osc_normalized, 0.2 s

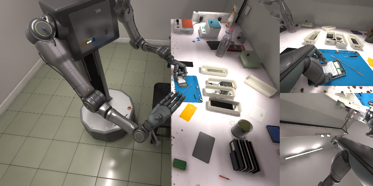R 738 -53 1073, 20 11 97, 6 99 -13, 114, tips 18 -44 125, 25 155 125, 5 154 126, -15 155 122, -37 148 100. L 552 413 778, 50 -37 -78, -58 -81 1, 23, tips 18 -29 148, 18 -86 149, 8 -54 74, -12 -51 67, -26 -50 60. Camera 912 -456 1658, -44 47 -77, 74 67 -1

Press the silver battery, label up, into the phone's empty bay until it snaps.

[0.000, 0.000, 0.000, 0.000, 0.000, 0.000, -1.00, 0.000, 0.000, 0.000, 0.000, 0.000, 0.000, 0.000, 0.000, 0.000, 0.000, 0.000, 0.000, 0.000, 0.000, 0.000, 0.001, 0.000, -0.039, 0.000, 0.000, 0.000, 0.85, -0.002, 0.016, 0.006, -0.001, -0.014, 0.002, 0.000, 0.000, 0.000, 0.000, 0.000, 0.000, 0.000, 0.000, 0.000]
